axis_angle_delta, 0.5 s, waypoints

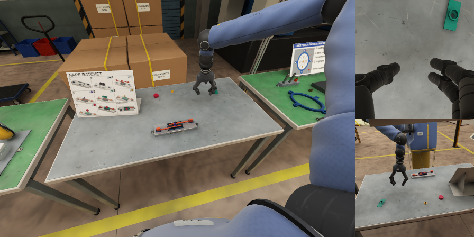R 847 -376 94, 19 -18 -97, -24 -96 13, 56, tips 0 -40 177, 15 39 178, -15 38 178. Base. Camera 136 -26 621, 68 -15 -72, -22 -98 0

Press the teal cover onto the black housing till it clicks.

position: 11.1 -13.9 -1.3; rotation: 0.62 0.62 -0.49 15.3; gripper: 5.6; thumb: 0.0 0.0 0.0; index: 0.0 -0.1 0.0; middle: 0.0 0.0 0.0
base: 0.0 0.0 0.0
